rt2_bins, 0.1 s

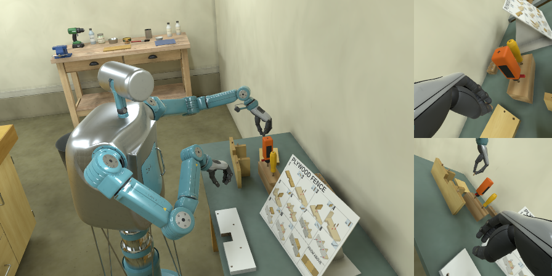R 396 76 161, 8 4 -100, 82 57 9, 18, tips 15 30 124, 24 63 126, 6 63 125. L 568 466 189, 0 0 -100, -94 34 0, 0, tips 15 -39 125, 24 -53 126, 7 -51 125. Base. Camera 576 -1170 1055, -16 87 -47, 99 13 -8

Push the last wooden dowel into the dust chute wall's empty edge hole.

0 128 128 128 128 128 128 206 128 128 128 128 128 128 128 128 128 124 124 127 128 128 127 255 128 128 128 128 128 128 128 128 128 128 128 128
